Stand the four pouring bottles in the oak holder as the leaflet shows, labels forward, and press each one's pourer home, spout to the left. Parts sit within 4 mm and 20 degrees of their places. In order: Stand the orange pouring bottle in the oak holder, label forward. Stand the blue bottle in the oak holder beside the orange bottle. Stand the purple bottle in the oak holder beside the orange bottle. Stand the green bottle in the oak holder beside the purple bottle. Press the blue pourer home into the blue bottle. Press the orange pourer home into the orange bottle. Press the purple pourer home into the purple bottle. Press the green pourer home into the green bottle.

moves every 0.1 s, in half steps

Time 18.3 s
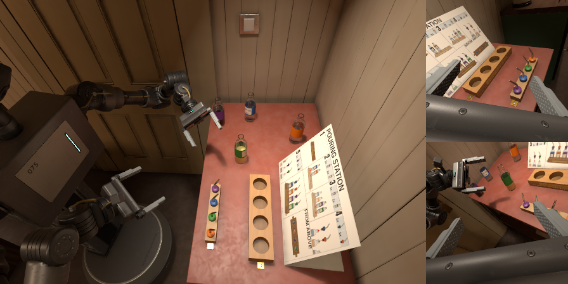C551 R441661344559540570564530429110e399659240 L481677400546527416415542467110e416699488

hold
R500496500 L500496500
R500488500e500490500 L500488500e500490500
R500478500e500478500 L500478500e500478500
R498466501e500466500 L500466500e497466500
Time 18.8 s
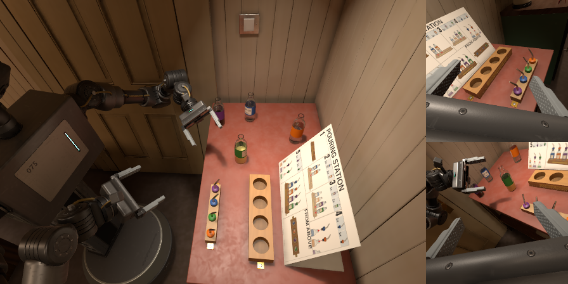C551 R441659344559540570564531429110e399657240 L481674400546527415415542467110e417697488

R497458500e500456500 L497456500e500456500
R497446500e502446499 L497446500e504448502
R500446500e503446500 L500444500e507448503
R500448500e503450500 L500450500e504452502
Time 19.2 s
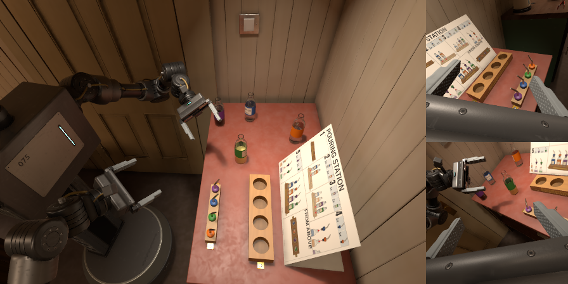C551 R441649344559540570564531429110e399647240 L481664400546527416415542467110e417687489

R500458500e500458500 L500458500e500458500
R500458500e500458500 L500458500e499458498
R500456500e500456500 L500454500e499456498
R500452500e500452500 L500452500e500454500
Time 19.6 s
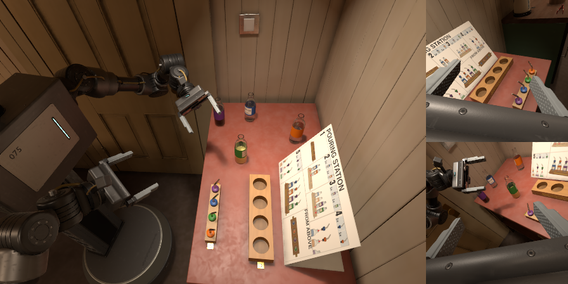C551 R441640344559540570564531429110e399639241 L481656400546527415415542467110e417679489

R500454500e499454498 L500456500e498454501
R500454500e500456500 L500456500e498454501
R500454500e500454500 L500454500e500454500
R500452500e500452500 L499450498e502452499
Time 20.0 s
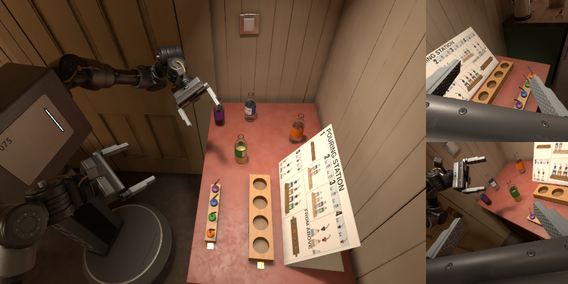C551 R441631345559540570564531429110e399629241 L481647400546527416415542467110e417669489

R499452498e499452498 L499452498e500452500
R499452498e500454500 L500454500e498454501
R500456500e500456500 L498456501e498456501
R500458500e500458500 L498458501e499458498
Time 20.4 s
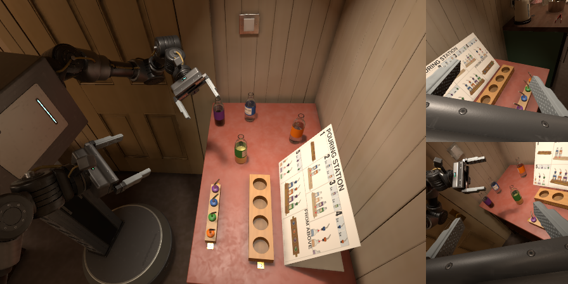C551 R441622344559540570564531429110e399620240 L481637400546527415415542467110e417660489

R500456500e500454500 L500454500e500456500
R500456500e500456500 L500456500e500456500
R500456500e500458500 L500456500e500456500
R500458500e500460500 L499458498e499458498
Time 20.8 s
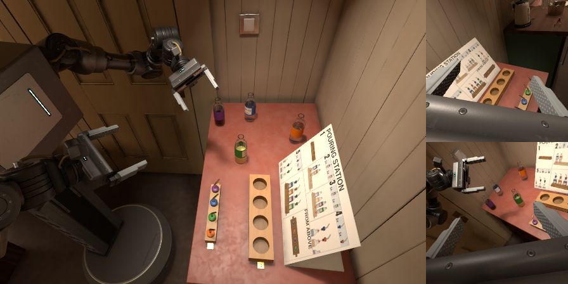C551 R441614344559540570564531429110e399611240 L481630400546527415415542467110e417652489

R498464501e497466500 L500464500e496462498
R498476501e497476500 L500474500e493472497
R499486498 L500486500e494484499
hold
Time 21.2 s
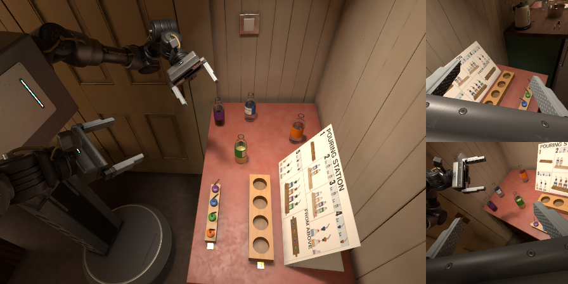C551 R441608345559540570564530429110e399606240 L481623400546527415415542467110e416646488

hold
hold
hold
hold
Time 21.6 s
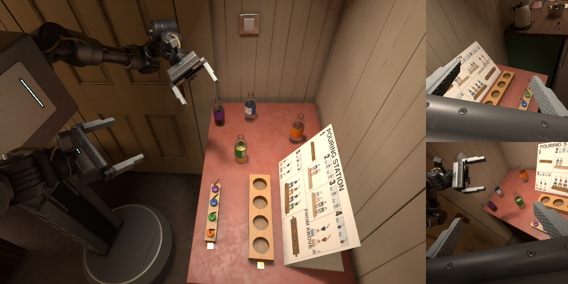C551 R441608344559540570564531429110e399606240 L481623400546527415415542467110e416646488

B502500498
B512500488
B527499471
L510504493 B541498456
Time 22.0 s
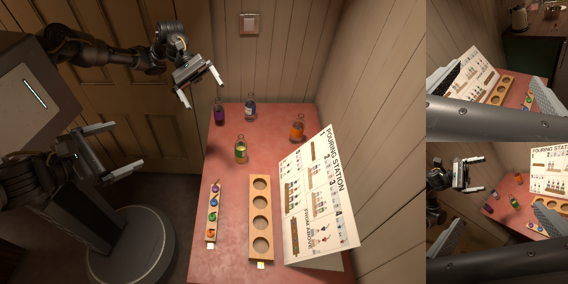C551 R444607337563540566560530425110e398606236 L488622390541527413414542472110e426646483

B550498448
L514506485 B551498448
B545498452
B533499464
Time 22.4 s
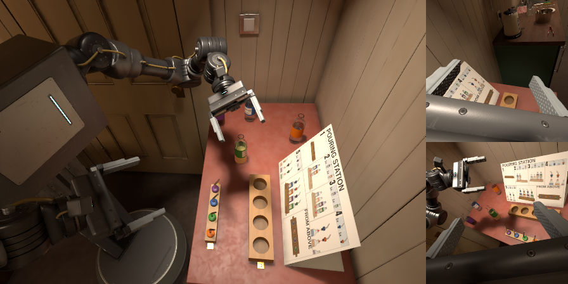C551 R460609313571540558549531418110e396606220 L510625360529528408410541484110e462646460

L483490510 B517499482
L485492513
L489494515
hold
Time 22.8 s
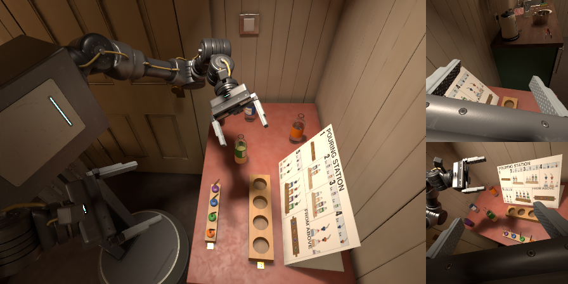C551 R459607310573540555546530417110e396606217 L511623355526527407410542487110e468646455

R504502499
hold
hold
hold
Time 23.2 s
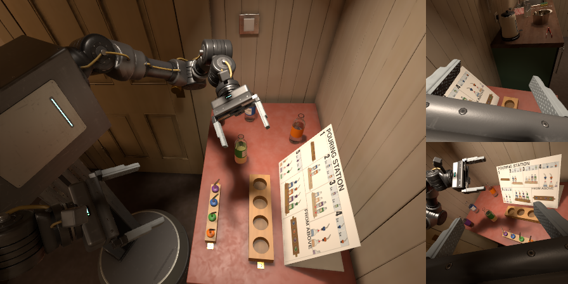C551 R461608309573540555546531417110e396606217 L512624354526528407410541487110e468646455

hold
hold
hold
L513508508501496502500
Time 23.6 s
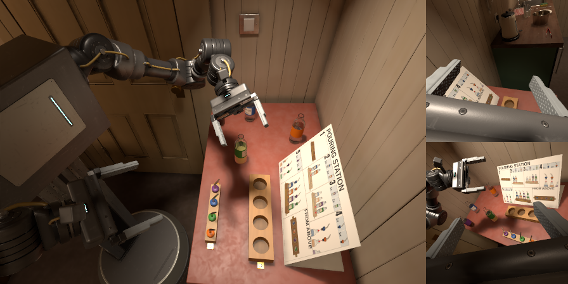C551 R460608310573540555546530417110e396606217 L511623355526527407410542487110e468646455

L524514520502490506496
L541526544503482510500
L555534564503474515493
L568548579504468517500
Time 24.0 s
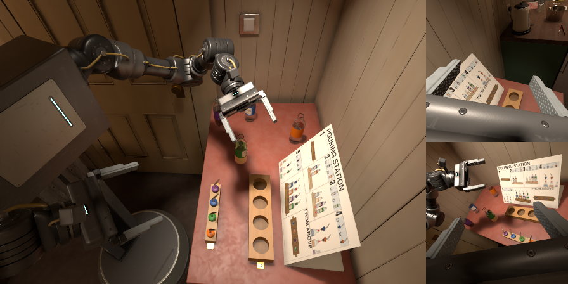C551 R460608309573540555546531417110e396606217 L519628362534531411409536478110e465645459

L572556584504464519490e468506528
L570562585504462519500e467510523
L564564587504462519487e467512519
L560568588502462520500
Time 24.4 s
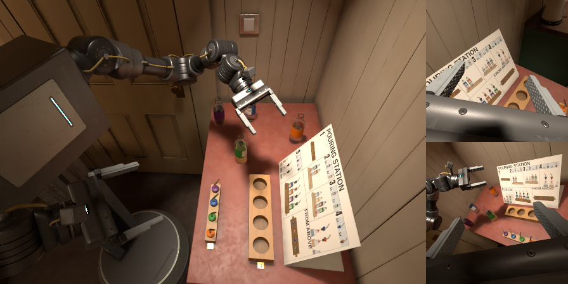C551 R460608309573540555546531417110e396606217 L534641381552539424414524454097e458647464

L555570588502462520497
L554572589503462522500
L551572589502462520497
L550574587501462522500e482510503
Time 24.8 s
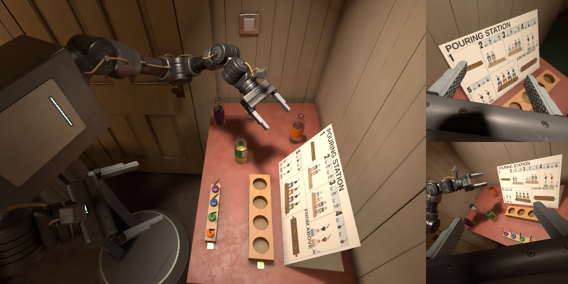C551 R460608309573540555546531417110e396606217 L544655398563548439426513434091e453648467

L548574589501462522500e489510498
L548572589502464520500e496506498
L547574587503464522496e503502498
L549572586505462521500e510500493
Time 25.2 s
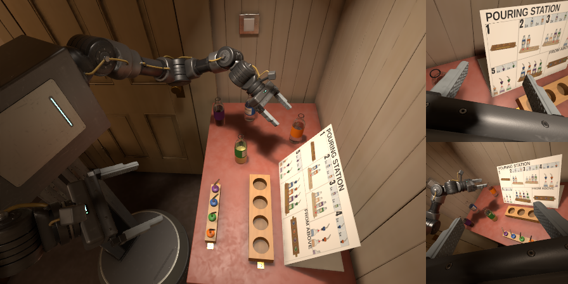C551 R460608309573540555546531417110e396606217 L552668414567557453440504420087e452650467

L549570586505462521500
L547568584505462521500
L546566582505464521500
L543560575507466520500
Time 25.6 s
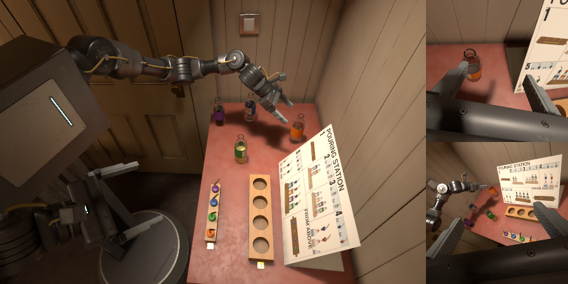C551 R460608309573540555546531417110e396606217 L563683432567569474464499407087e456648465

L539554565507470517500e534492476
L529540548505476514500
L519526531503484508500
L509510516502492503500
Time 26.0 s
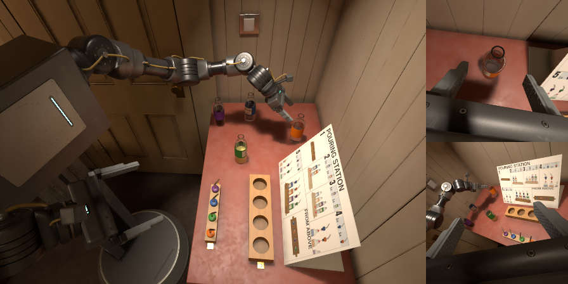C551 R460608309573540555546531417110e396606217 L568691441564575485478500402087e461647462

hold
hold
hold
hold
L508514497
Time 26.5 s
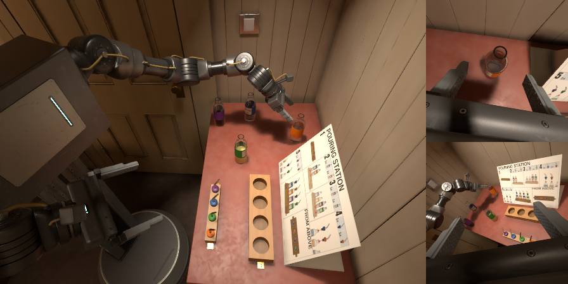C551 R460608309573540555546531417110e396606217 L568691442564576486479500402087e462646461

L517530496500500500497
L529554492
L539570489
L546578489500500500491
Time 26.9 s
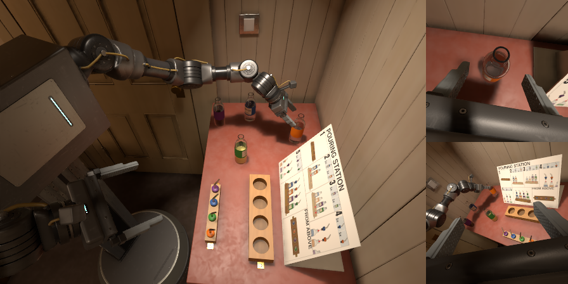C551 R460608309573540555546531417110e396606217 L573700440564576486478500402084e466647456

L547572491500500500486
L536556492
L525536494
L512518496
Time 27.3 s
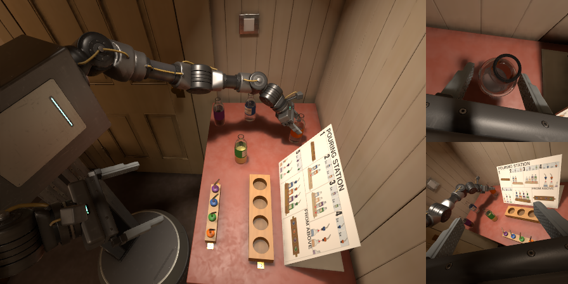C551 R460608309573540555546531417110e396606217 L581712438563576485478499402070e475644446

L504504499
hold
L500500500502500499472
L500500500
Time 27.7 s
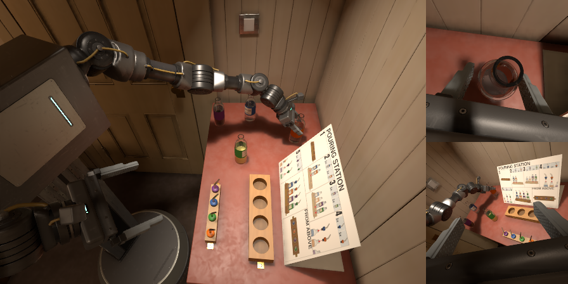C551 R460608309573540555546531417110e396606217 L581713438564576486478500402070e476644445

L500500500500500500500
hold
hold
hold
